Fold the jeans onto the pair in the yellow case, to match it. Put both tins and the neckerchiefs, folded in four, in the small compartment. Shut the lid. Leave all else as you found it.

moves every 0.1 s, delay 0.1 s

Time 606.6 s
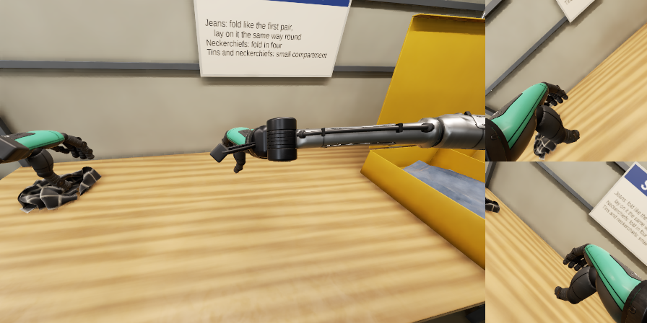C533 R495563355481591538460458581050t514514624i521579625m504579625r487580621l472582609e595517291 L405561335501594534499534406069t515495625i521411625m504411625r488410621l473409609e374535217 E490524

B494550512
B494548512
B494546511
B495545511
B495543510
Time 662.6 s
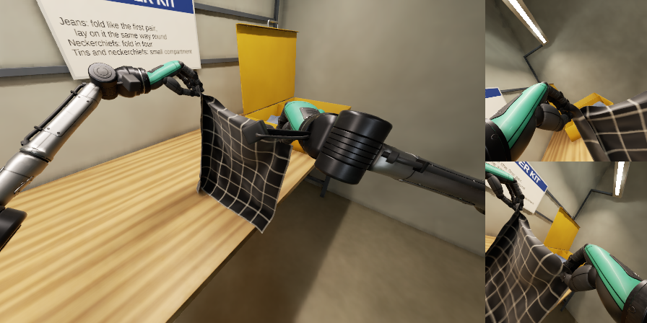C533 R524541344491576565508436576000t515545622i522555626m504553624r487548621l473550609e606548276 L467526389562564546456576452000t515458623i521444625m504445625r487448621l472446609e408551285 E500524

hold
hold
hold
hold
hold
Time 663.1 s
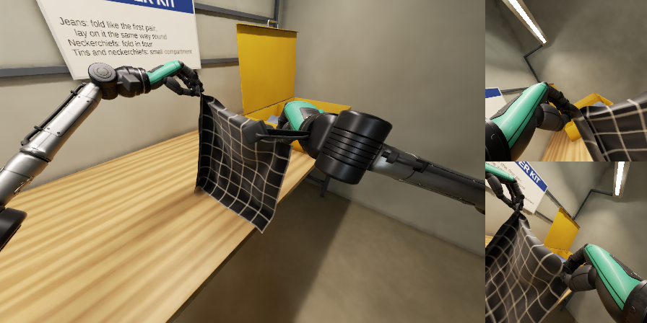C533 R524541344491576565508436576000t515545622i522555626m504553624r487548621l473550609e606548276 L467526389562564546456576452000t515458623i521444625m504445625r487448621l472446609e408551285 E500524

hold
hold
hold
hold
hold
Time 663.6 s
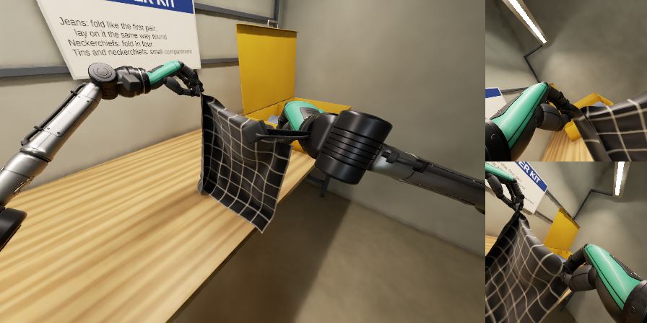C533 R524541344491576565508436576000t515545622i522555626m504553624r487548621l473550609e606548276 L467526389562564546456576452000t515458623i521444625m504445625r487448621l472446609e408551285 E500524

hold
R501491500501499500500 L499495499501500500500
R501482500503498500500 L499491498502500499500
R501477499503497500500e504490498 L499488497
R501476499503497500500e504489498 L499490497501499499500
R501476500503497500500 L500490497
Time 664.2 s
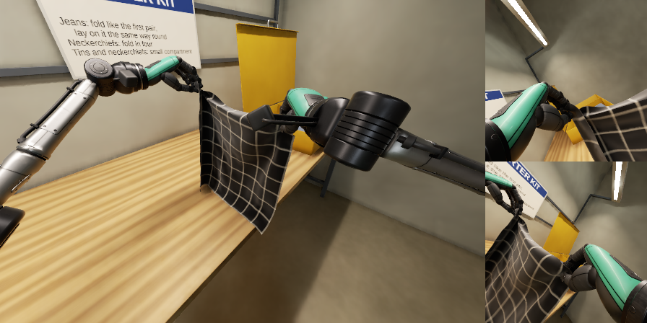C533 R524532343488573567505433574000t515545622i522555626m504553624r487548621l473550609e607544276 L467522388562562548458578454000t515458623i521444625m504445625r487448621l472446609e407550285 E500524

R502477501503497500500 L500492497502500500500
R502476500503497501500 L500492497502500499500
R501476500503498501500 L500494497
R500475500503498500500 L500495496501500499500
R500475500503497500500 L499497495502500499500
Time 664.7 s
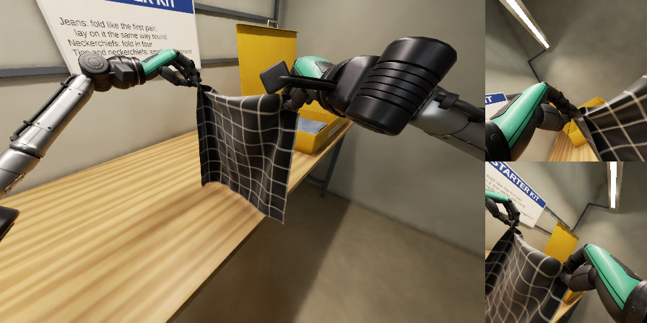C533 R524520344485570570502429571000t514545623i522555626m504553624r487548621l473550609e607541276 L467518387563560549459579455000t515458623i521444625m504445625r487448621l472446609e406550284 E500524

R501474500504497501500 L499499496
R501475500504497500500e503491498 L500499496501499499500
R501474501504496500500 L501499495502499499500
R501474502503496500500 L500500495
R500473502503497501500 L500500495502500499500
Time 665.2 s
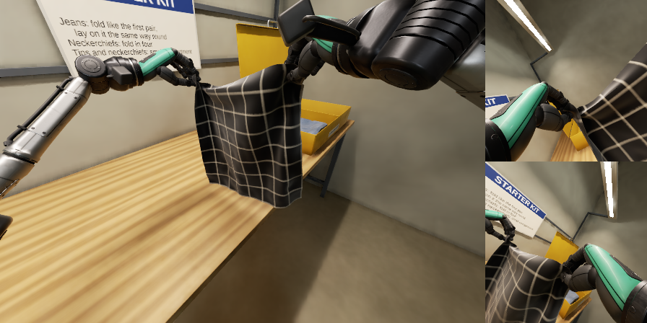C533 R525506345480565573497425566000t514545623i522555626m504553624r487548621l473550609e608536276 L467518385563558552460581457000t515458623i521444625m504445625r487448621l472446609e404552282 E500524

R500473502504497501500 L501500494
R500473502504497500500 L501500494501499499500
R499473503504496500500 L502500493502499499500
R498473503504496501500 L503502492
R497474505505496501500e497492502 L504504491502500499500
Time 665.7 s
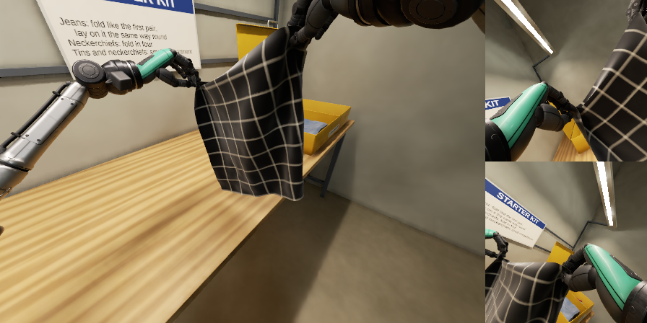C533 R524491346475560576494421560000t514545623i522555626m504553624r487548621l473550609e605533277 L468518381563555554462583459000t515458623i521444625m504445625r487448621l472446609e401555280 E500524

R495474506505495500500 L506507490502500499500
R494474507505495500500 L507510488502500499500
R493475508505496501500 L508511487502499499500e490507489
R492476508506496501500 L509512486502499499500e489506488
R490477510507494501500 L511513484503499499500e490507488
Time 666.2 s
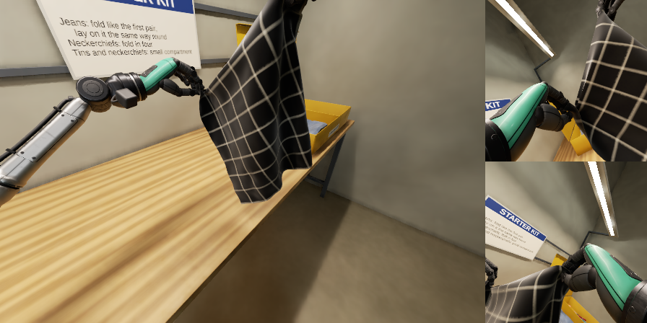C533 R520477350468553579489415552000t514545623i522554626m504553624r487548621l473550609e601528280 L471523375563552557464585462000t515458623i521444625m504445625r487448621l472446609e397558274 E500524

R488477511507493501500 L514512483503499498500e491507488
R486480512507493501500 L516513482503499498500e491505488
R485484513508494501500 L517514481503500498500e491503488
R486489512508494501500 L516514481503500498500e492502490
R487493510508493501500 L514514483503499499500e494504491
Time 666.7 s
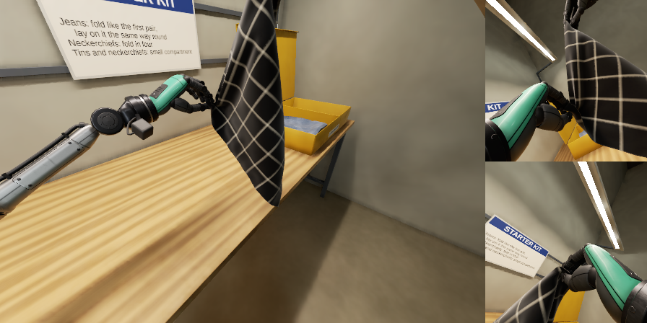C533 R512467357458542580484409539000t514545623i522554626m504553624r487548621l473550609e595527284 L480531366564546561468589467000t515458623i521444625m504445625r487448621l472446609e392561268 E500524

R489496509507493501500 L514515484503499499500e499512492
R490497508507494501500 L514514485503500499500e504520493
R494499504505496500500 L509509490502500499500e504516496
R498500501 Lt501495498
Lt501493497i499506498m500501499
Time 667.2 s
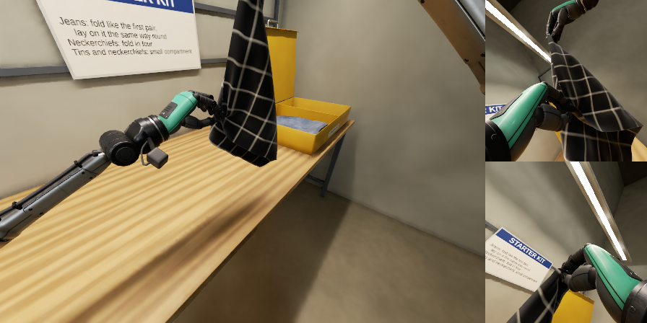C533 R508466360451534580481406529000t514544623i522554626m504553624r487548621l473550609e593529286 L484536360564542564470591470000t515457623i521443625m504445625r487448621l472446609e392567265 E500524

Lt501496499i499505499
hold
hold
hold
Lt500495498r500501500
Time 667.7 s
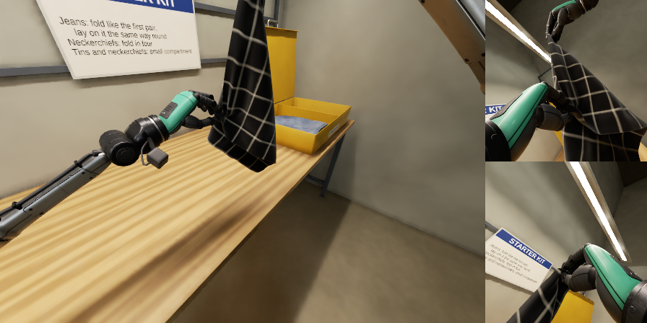C533 R508466360451534580482406529000t514544623i522554626m504553624r487548621l473550609e593529286 L484536360564542564470591470000t515458623i521443626m504445624r487448621l472446609e392567265 E500524

R500499500 Ll500501500
hold
hold
hold
hold
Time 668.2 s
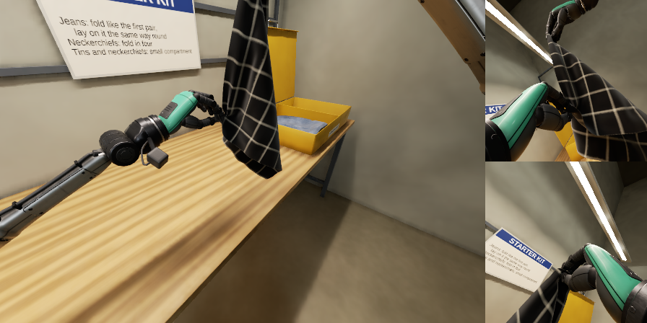C533 R508466360451534580482406529000t514544623i522554626m504553624r487548621l473550609e593529286 L484536360564542564470591470000t515457623i521443626m504445624r487449621l472447609e392567265 E500524

hold
hold
L502500500t501496499r500499500l500499500
L503501501t500501500i500502499m500498501r500496500l500496500
Lt500507501i500499499m500496501r500492500l500494500
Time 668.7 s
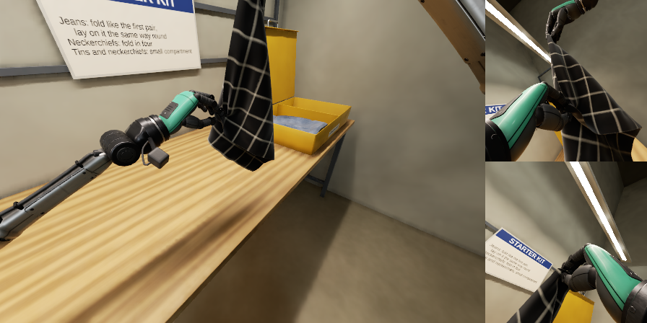C533 R508466360451534580482406529000t514544623i522554626m504553624r487548621l473550609e593529286 L485536360564542564470591470000t515458623i521443626m504445624r487448621l472446609e393567265 E500524

L501501500t500508501i500498500m500496501l500494500
L501500499t500511501i501493500m500494500r500492500l501493500
L502500499t500505501i500496501m500497501r500496500l500495500
L501500499t500506500i500494500m500494500r500494500l500493500
L501501499500500499500t500502500i500498500m500497500r500497500l500496500
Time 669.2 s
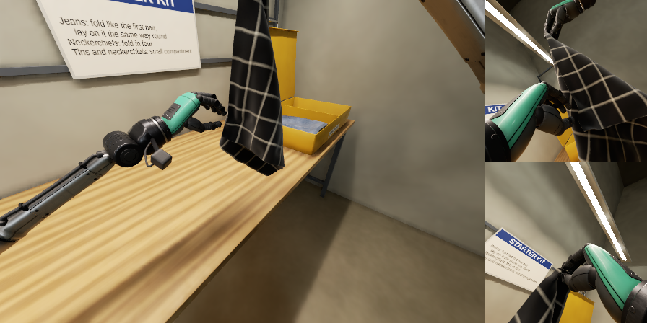C533 R508466360451534580482406529000t514544623i522554626m504553624r487548621l473550609e593529286 L486536360564543564470590470016t515469624i521437626m504438625r487437621l473436609e393568265 E500524

L500501498497499495500t500504500i500496500m500495500r500495500l500495500
L498502497493498490500t500502500i500498500m500498500r500498500l500498500
L495503496491497488500t500504500i500497500m500497500r500497500l500497500
L493502494492497488500
L490502493492497488500t500503500i500497500m500497500r500497500l500497500
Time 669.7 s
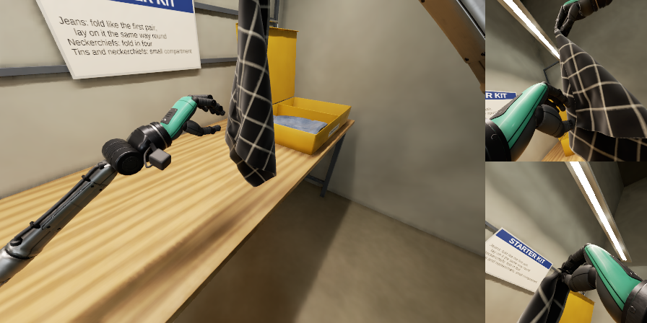C533 R508466360451534580482406529000t514544623i522554626m504553624r487548621l473550609e593529286 L484537358569539562486590459026t515474624i521433625m504433625r487432621l473431609e400581262 E500524

L489503492492498488500t500502500l500497500
L487503491492498488500t500502500i500498500m500498500r500498500
L486503489491497488500t500503500i500498500m500497500r500498500l500497500
L485503488491497488500i500498500r500498500
L485503489492498489500
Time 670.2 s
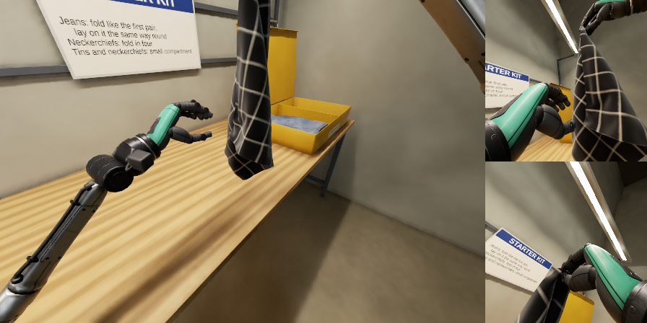C533 R508466360451534580482406529000t514544623i522554626m504553624r487548621l473550609e593529286 L477539353574532559508583445033t515477624i521430625m504429625r487429621l473426609e407593253 E500524

L491502493496499493500
hold
L500499500500500500500
hold
hold
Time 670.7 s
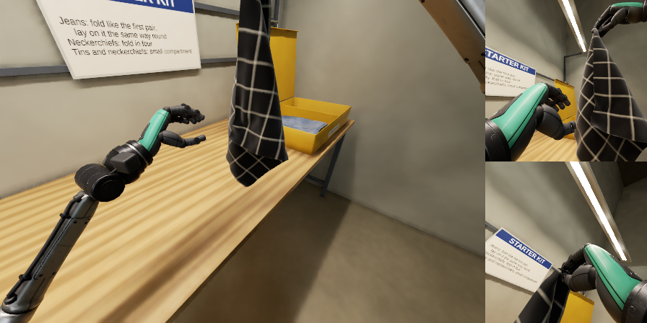C533 R508466360451534580482406529000t514544623i522554626m504553624r487548621l473550609e593529286 L474539351575530559514580442034t515477624i521429625m504428625r487428621l473426609e408596250 E500524

hold
hold
L500500500
hold
hold
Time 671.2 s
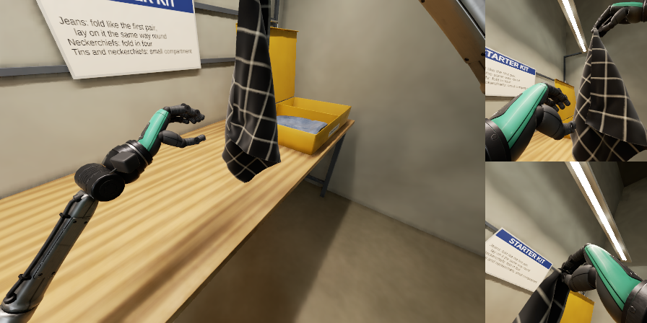C533 R508466360451534580482406529000t514544623i522554626m504553624r487548621l473550609e593529286 L474539351575530559514580442034t515477624i521429625m504428625r487428621l473426609e408595250 E500524

hold
hold
hold
hold
hold
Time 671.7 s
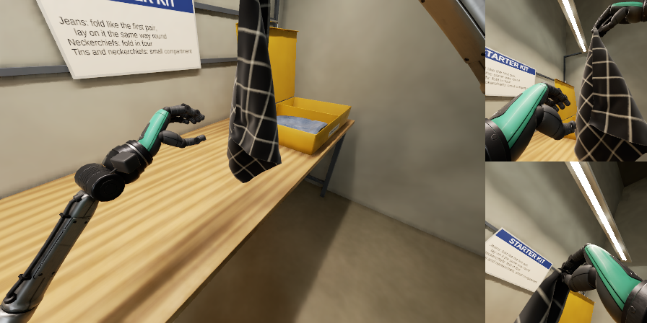C533 R508466360451534580482406529000t514544623i522554626m504553624r487548621l473550609e593529286 L474540351575530559514580442034t515477624i521429625m504428625r487428621l473426609e408595250 E500524

hold
hold
hold
hold
hold
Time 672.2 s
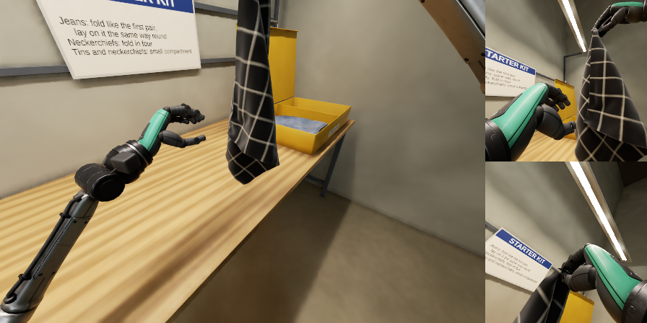C533 R508466360451534580482406529000t514544623i522554626m504553624r487548621l473550609e593529286 L474539351575530559514580442034t515477624i521429625m504428625r487428621l473426609e408595250 E500524

hold
E500494
E500478
E500462
E500458
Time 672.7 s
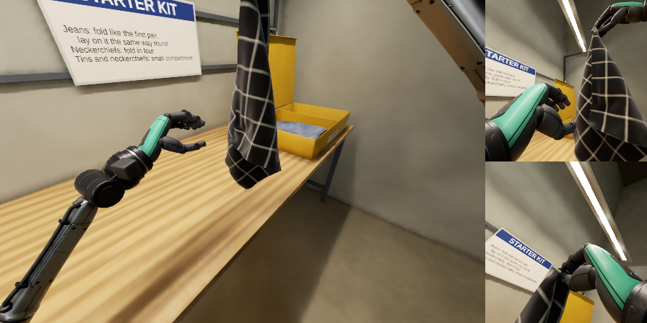C529 R508467360451534580482406529000t514544623i522554626m504553624r487548621l473550609e593531286 L474541351575530559514580442034t515477624i521429625m504428625r487428621l473426609e408597249 E500520

hold
hold
hold
hold
hold
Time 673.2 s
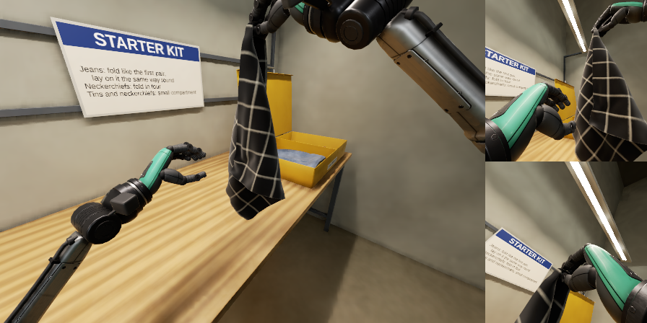C523 R508470359451534580482406529000t514544623i522554626m504553624r487548621l473550609e593533285 L474543350575530559514580442034t515477624i521429625m504428625r487428621l473426609e408599249 E500514

hold
hold
hold
hold
hold
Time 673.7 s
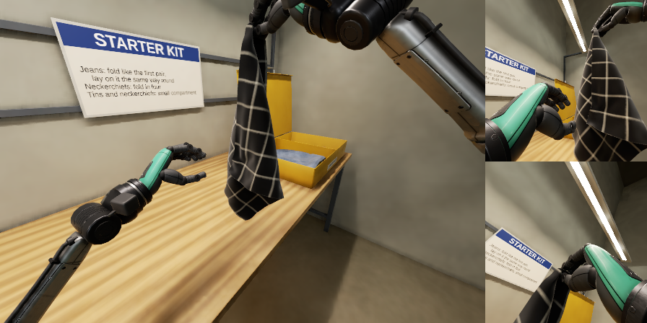C523 R508470359451534580482406529000t514544623i522554626m504553624r487548621l473550609e593533285 L474543350575530559514580442034t515477624i521429625m504428625r487428621l473426609e408599249 E500514

hold
hold
hold
hold
hold
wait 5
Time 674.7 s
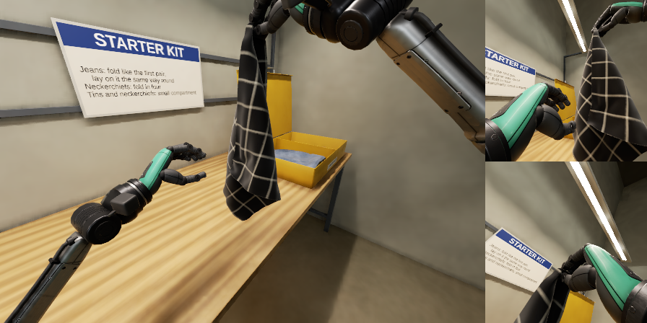C523 R508470359451534580482406529000t514544623i522554626m504553624r487548621l473550609e593533285 L474543350575530559514580442034t515477624i521429625m504428625r487428621l473426609e408599249 E500514

hold
hold
hold
hold
hold
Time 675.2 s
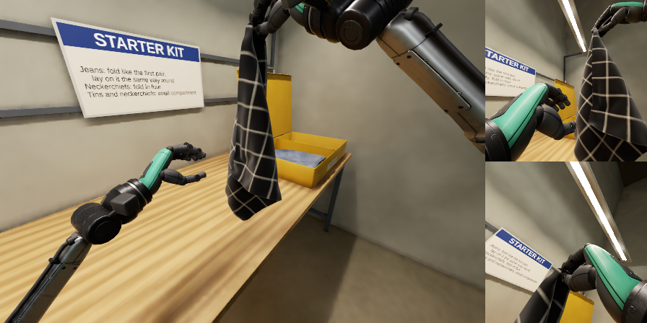C523 R508470359451534580482406529000t514544623i522554626m504553624r487548621l473550609e593533285 L474543350575530559514580442034t515477624i521429625m504428625r487428621l473426609e408599249 E500514

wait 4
L500500500499500500500
R500500500500497501500 L499500500497500497500
R501500501501494501500 L498500501495500494500
R502500502501493502500 L497501501493501493500
R501500501501493502500 L497500501493501493500
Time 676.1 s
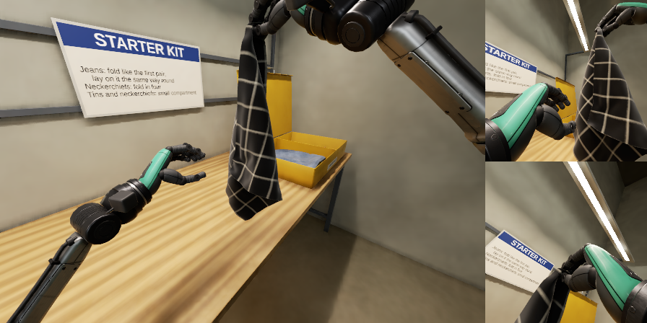C523 R508470359446533577481406527000t514544623i522554626m504553624r487548621l473550609e594534285 L474544351577529557518576437034t515477624i521429625m504428625r487428621l473426609e410601249 E500514

R500500501501493501500 L497500502493501493500
R501500501501493501500 L497500502494501493500t500499500l500501500
R501499501501493502500 L497501501493501493500m500501500
R501499501501493502500 L498501501493501493500
R500500501501492501500 L498500501493501493500
